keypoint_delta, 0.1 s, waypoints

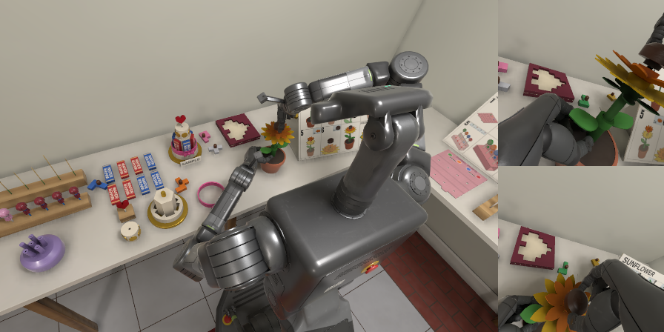R 168 645 749, -1 100 0, 4 0 100, 22, tips 14 21 124, 15 73 125, 7 43 68, -10 40 61, -21 40 55. L 148 807 740, 80 43 43, 46 3 -89, 1, tips 19 -35 123, 18 -59 124, 7 -43 73, -10 -41 65, -21 -39 59. Base. Camera 886, 7 76 64, 100 -8 0

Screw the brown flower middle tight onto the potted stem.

R499500500482499527522499475t501510498i501489498m500500497r500501497l500500497 L502516500501507492497509500t496503501i498497501m500500500r500500500l500500500 B501500500
